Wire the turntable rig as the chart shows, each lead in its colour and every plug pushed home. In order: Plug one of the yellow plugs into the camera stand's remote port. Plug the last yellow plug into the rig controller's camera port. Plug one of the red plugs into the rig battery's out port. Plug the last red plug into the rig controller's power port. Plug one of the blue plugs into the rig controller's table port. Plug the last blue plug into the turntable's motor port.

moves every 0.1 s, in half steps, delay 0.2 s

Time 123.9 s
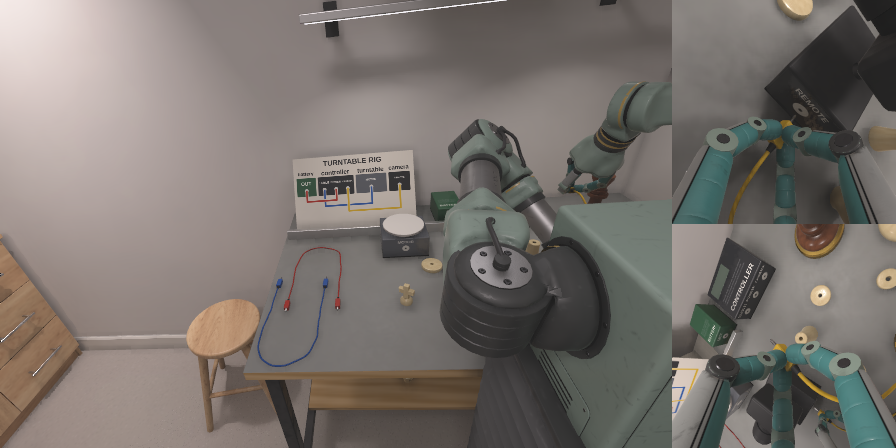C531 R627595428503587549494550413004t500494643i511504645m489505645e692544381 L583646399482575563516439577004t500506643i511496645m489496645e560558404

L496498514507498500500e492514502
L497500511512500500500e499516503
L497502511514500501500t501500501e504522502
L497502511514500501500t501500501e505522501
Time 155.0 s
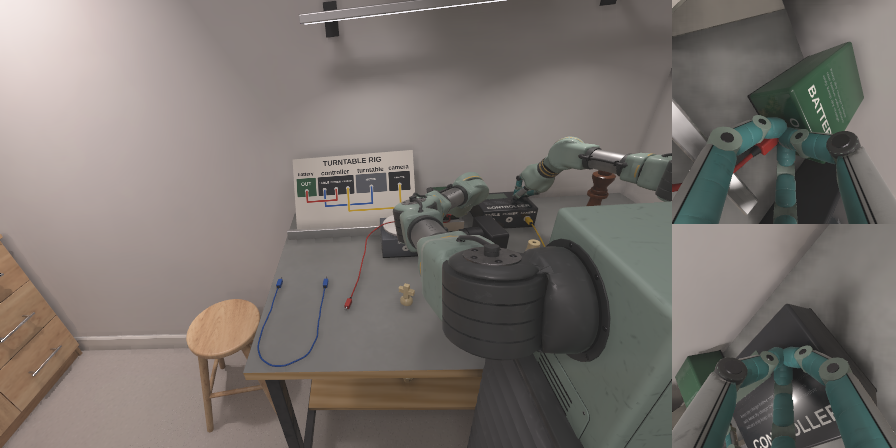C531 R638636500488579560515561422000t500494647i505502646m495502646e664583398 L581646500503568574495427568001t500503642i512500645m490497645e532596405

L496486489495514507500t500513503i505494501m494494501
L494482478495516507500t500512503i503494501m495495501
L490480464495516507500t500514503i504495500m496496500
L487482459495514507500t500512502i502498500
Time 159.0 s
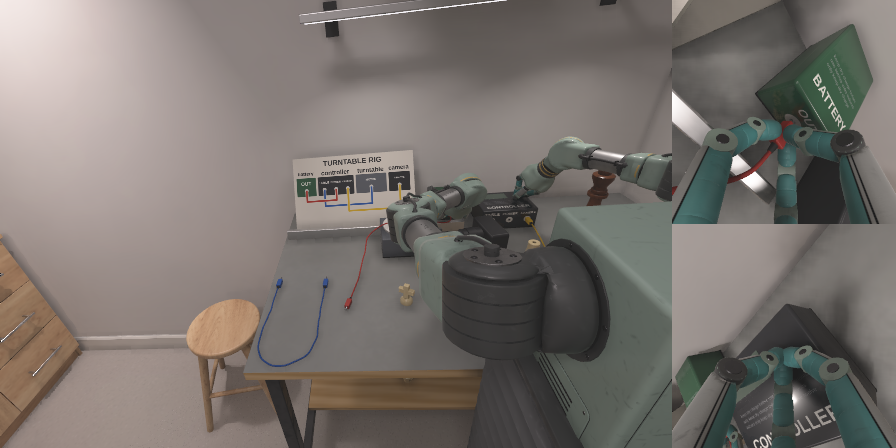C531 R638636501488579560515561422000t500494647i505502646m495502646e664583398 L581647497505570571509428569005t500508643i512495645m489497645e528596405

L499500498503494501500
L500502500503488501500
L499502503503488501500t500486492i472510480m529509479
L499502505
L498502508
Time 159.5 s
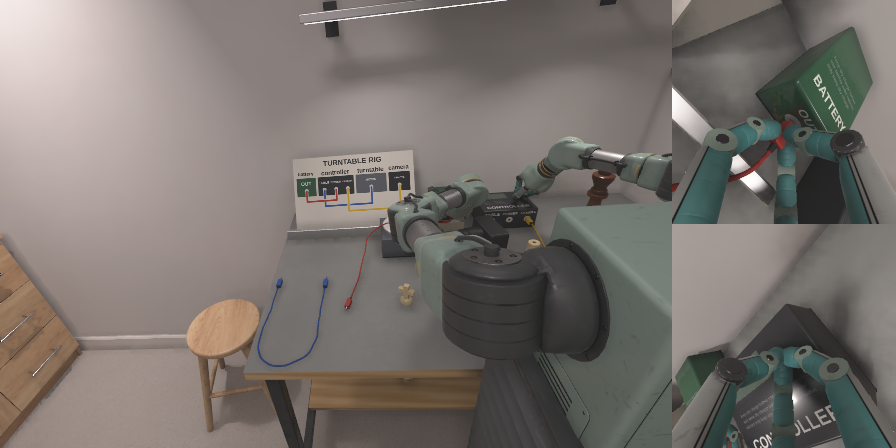C531 R638636500488579560515561422000t500494647i505502646m495502646e664583398 L581647497503569572507428569005t500507643i512495645m489497645e529596405

L496502509
L496502509t500489493m529509480
hold
Li471512479m530509480
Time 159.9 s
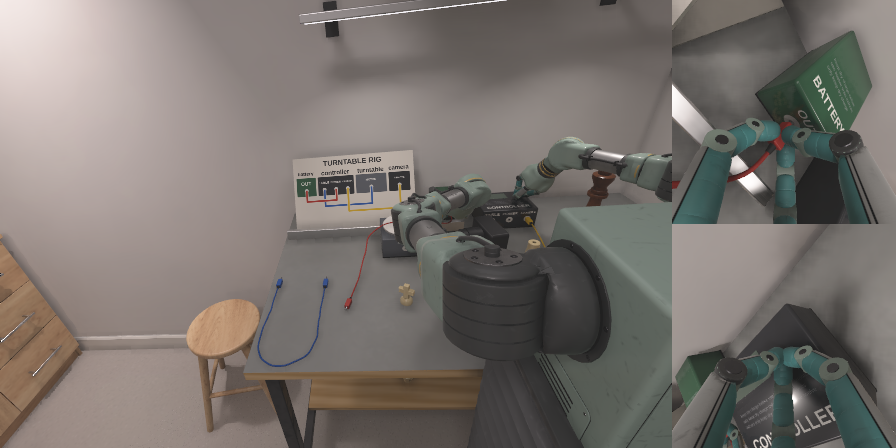C531 R638636500488579560515561422000t500494647i505502646m495502646e664583398 L581647497501569573505427569005t500506643i511494645m489495645e530596405

L497502506
hold
Lt500491494
hold
L497500506
Lt500491495m530509479
L497498511
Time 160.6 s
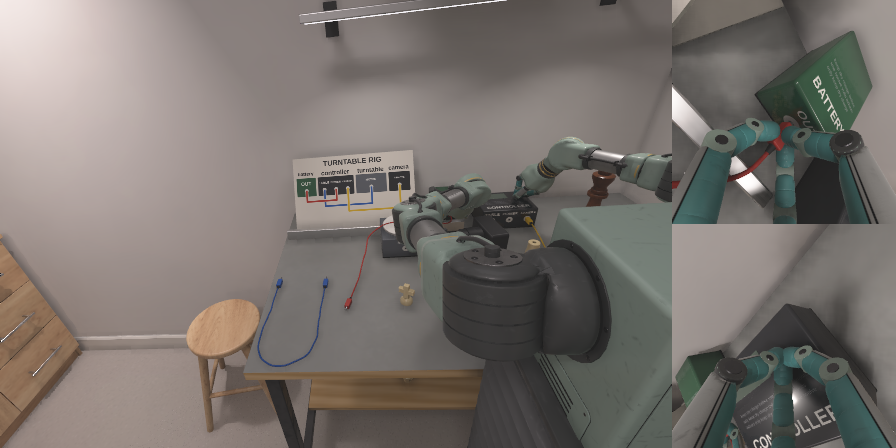C531 R638636500488579560515561422000t500494647i505502646m495502646e664583398 L581647497501569573505427569005t500506642i511493645m489495645e531596405

hold
L498498513t500492496m531509479
hold
L497500511
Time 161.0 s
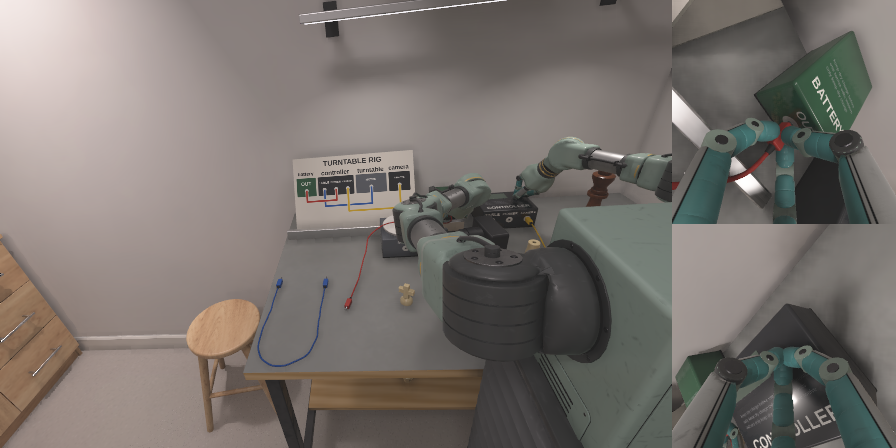C531 R638636500488579560515561422000t500494647i505502646m495502646e664583398 L581647498501569572505428569005t500506642i511493645m489495645e531596405

Lt500493496i471512479m531509478
hold
Lt500493497
Lm532508478
L496498509t500494497
L497500511i470511478
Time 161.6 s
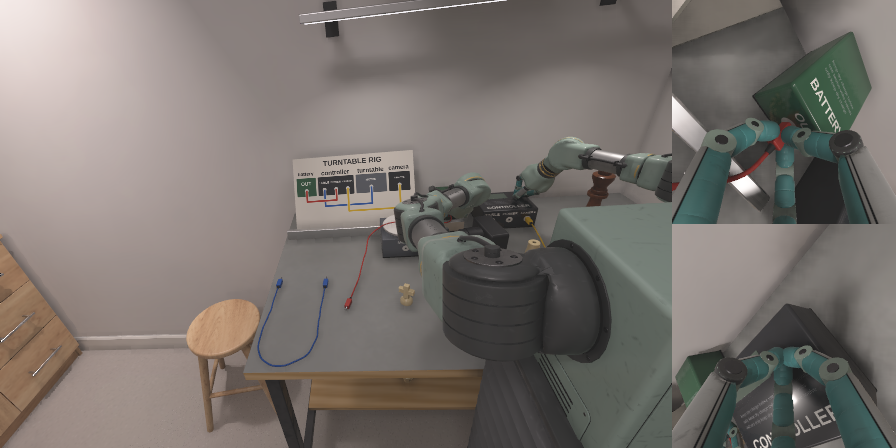C531 R638636500488579560515561422000t500494647i505502646m495502646e664583398 L581647498501569572505428569005t500506643i511493645m489495645e532596405

hold
L497500511
hold
Lt500495498
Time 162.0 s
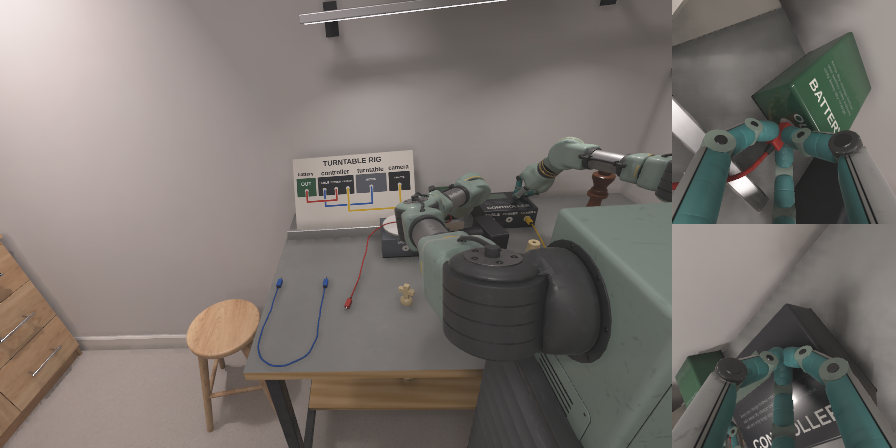C531 R638636500488579560515561422000t500494647i505502646m495502646e664583398 L581647499501569572505428569005t500506643i512493645m489494645e532596406

hold
Lt500496498m532508478
Lt500497498i477511484m524510484
L498498504t500499500i491503496m509502496
L499496498t500501500i501500500m499500500
L499492494t500502500i501499500m499499500
L499488491t500501500i499500500m501500500
L499478482t500502500i500500499m500500499
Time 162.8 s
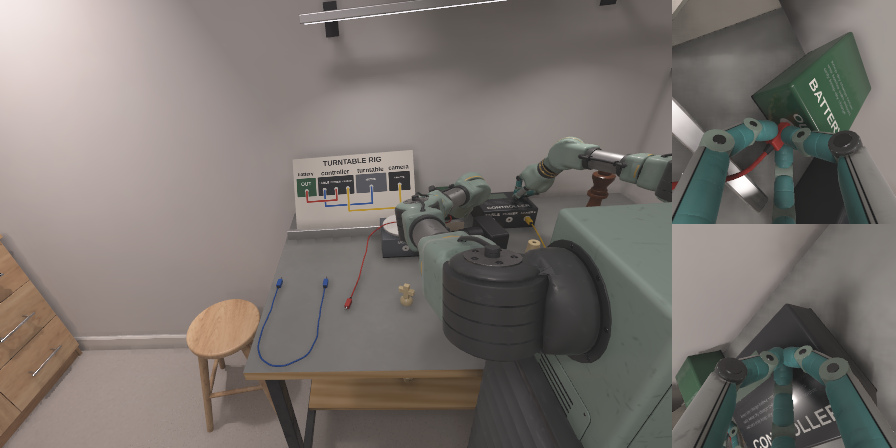C531 R638636500488579560515561422000t500494647i505502646m495502646e664583398 L581647499501569572505428569007t500506643i513492646m488493646e533596406

L498464473500498500500t500508501i505497499m496497499
L493446465499488498500t500511503i507496500m494496500e475476505
L484432456495476499500t500511503i506497501
L465420444490458499500t500508502i502499501
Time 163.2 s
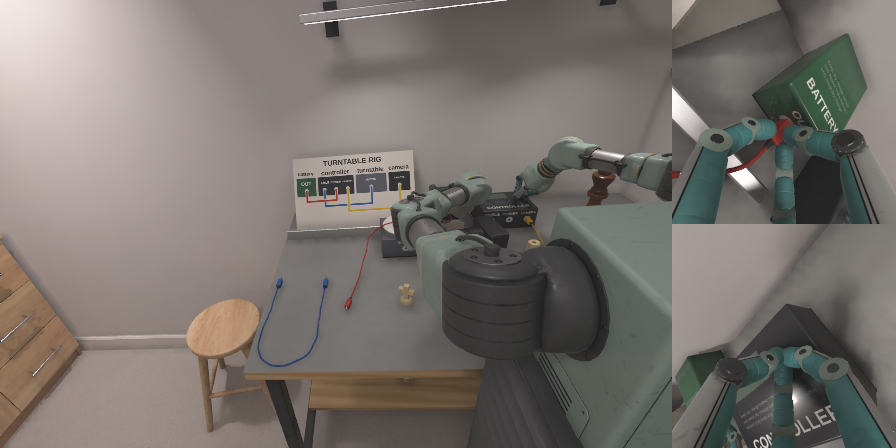C531 R638636501488579560515561422000t500494647i505502646m495502646e664583398 L581644497501569573505427569012t500509643i515491646m486492645e530595406

L446416432483444498500i500501501
L431420425478432494500t500503501
L421428421477426493500
L417440421476422491500
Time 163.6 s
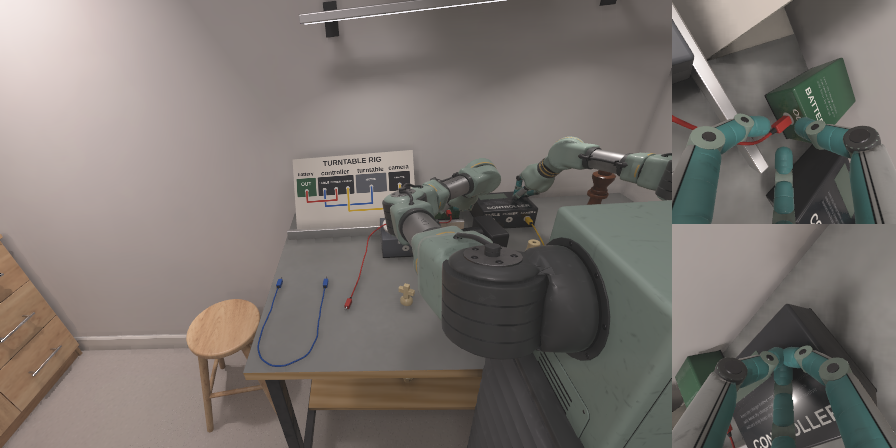C531 R638636501488579560515561422000t500494647i505502646m495502646e664583398 L577634489489572569492430571028t500521646i520488646m481489646e526590407

L414450425478420490500e488454507
L413460426480418489500
L412466429484418488500
L414474428487418489500
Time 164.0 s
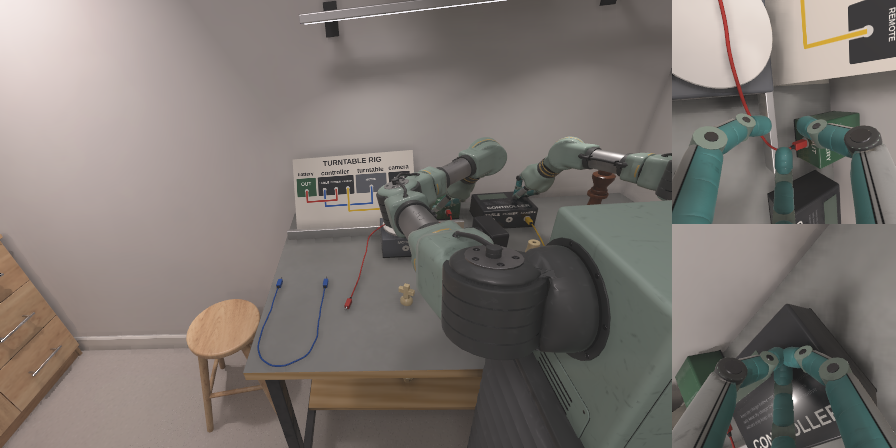C531 R638636501488579560515561422000t500494647i505502646m495502646e664583398 L564625477470580552461440570028t500522647i519489647m481489646e523584408

L413482430490416492500
L413490430494416494500
L411496431495414496500
L411502431496414498500
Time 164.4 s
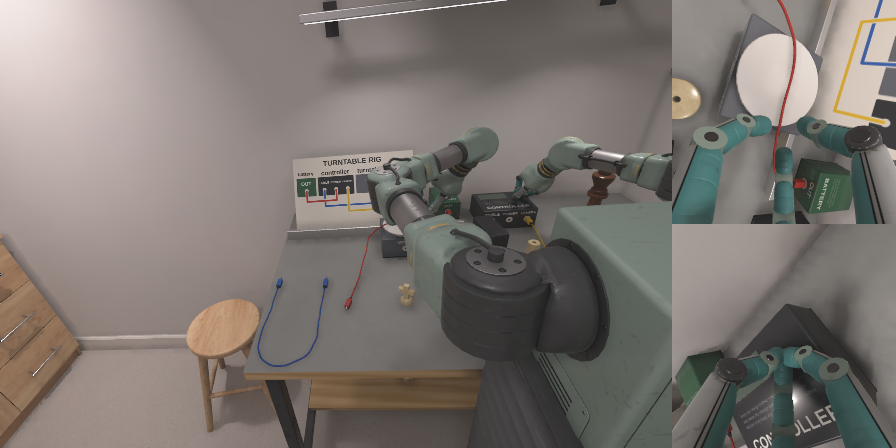C531 R638636501488579560515561422000t500494647i505502646m495502646e664583398 L551620465457585531432447550028t500522647i519489647m481489646e518575408

L411508431497414499500
L412516433498414501500
L412520433499416503500
L412526436498416504500
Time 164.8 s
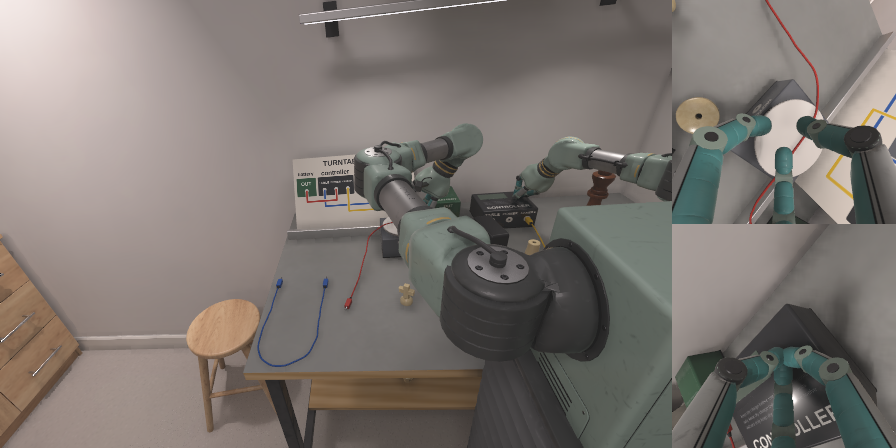C531 R638636501488579560515561422000t500494647i505502646m495502646e664583398 L537621455450586509416449517028t500522647i519489647m481489646e511565407

L412530436497416506500
L409534435497416506500
L408538433495416507500
L407542432495418507500e441514479
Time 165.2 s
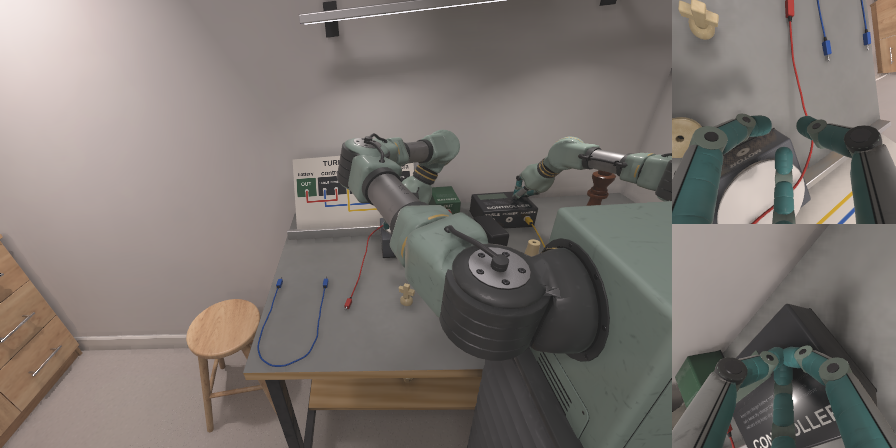C531 R638636501488579560515561422000t500494647i505502646m495502646e664583398 L524624444450585487417448480028t500522647i519489647m481489646e504560404

L403546429493418508500
L401554426494420506500
L400558424494422506500
L409558428496432505500
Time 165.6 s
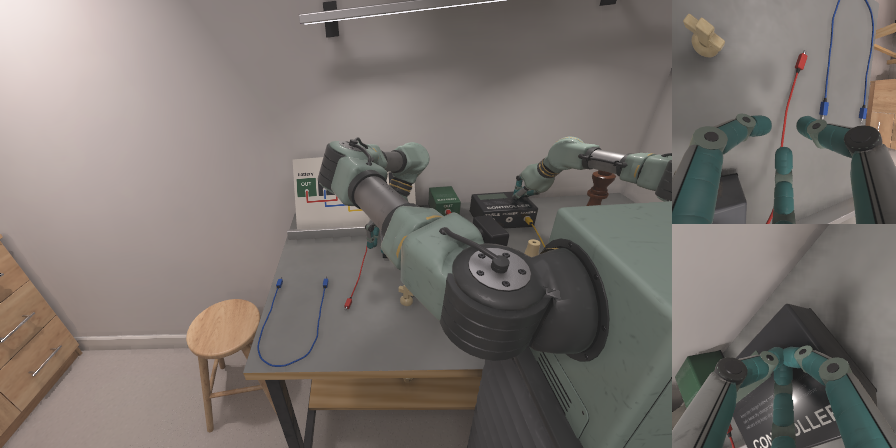C531 R638636501488579560515561422000t500494647i505502646m495502646e664583398 L510631433457583464435444448028t500522647i519489647m481489646e494560401

L423556436497442502500
L444550447498456501500
L461542458500468500500
L478526474500480500500
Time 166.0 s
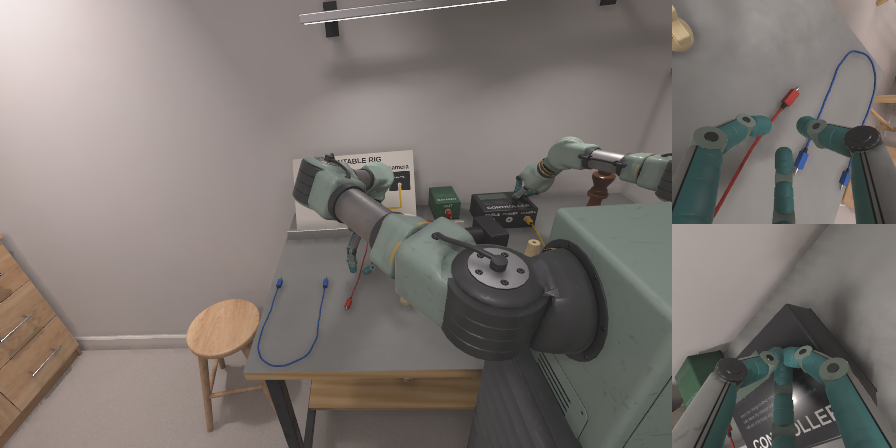C531 R638636501488579560515561422000t500494647i505502646m495502646e664583398 L497638423470581450458442431028t500522647i519489647m481489646e482564394

L489514485
hold
L501500497
hold
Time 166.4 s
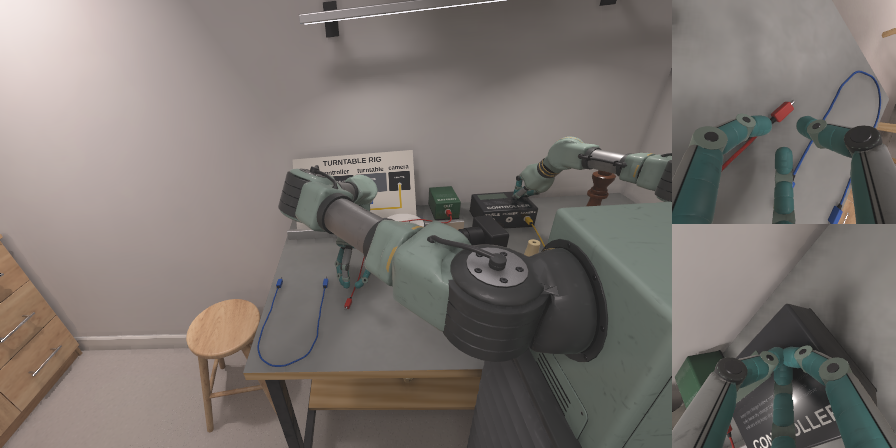C531 R638636501489579560515561422000t500494647i505502646m495502646e664583398 L491645416479581445470441425028t500522647i519489647m481489646e477568391

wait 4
L504496500
hold
hold
L502498499
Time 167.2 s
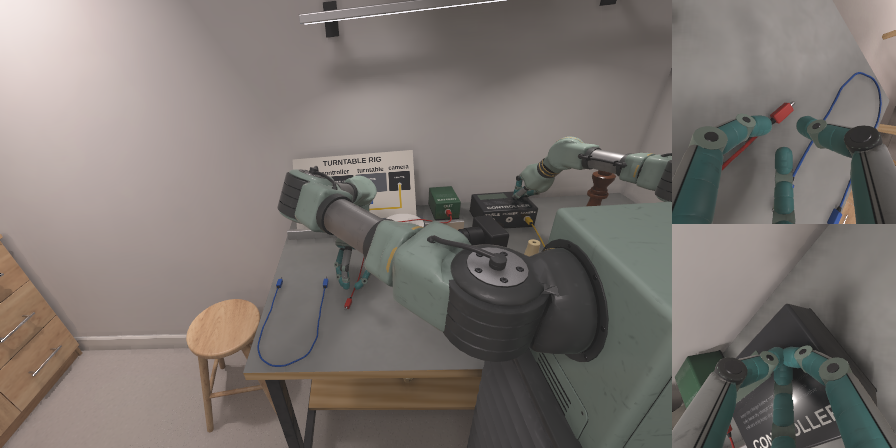C531 R638636501489579560515561422000t500494647i505502646m495502646e664583398 L491645416480581445471441424028t500522647i519489647m481489646e476568390

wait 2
L499510491501500502500
L496524481
L494536474
L494542469
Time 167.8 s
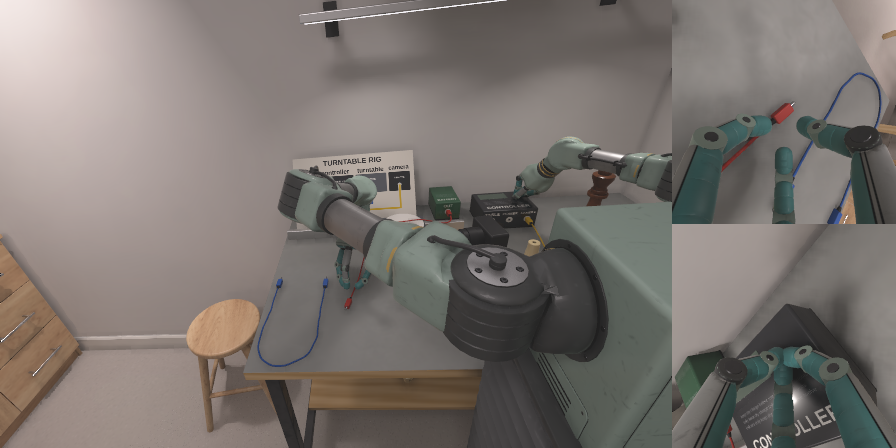C531 R638636501489579560515561422000t500494647i505502646m495502646e664583398 L491645416480581445471441424028t500522647i519489647m481489646e476568390

L493538472
L494530478
L496520486
hold
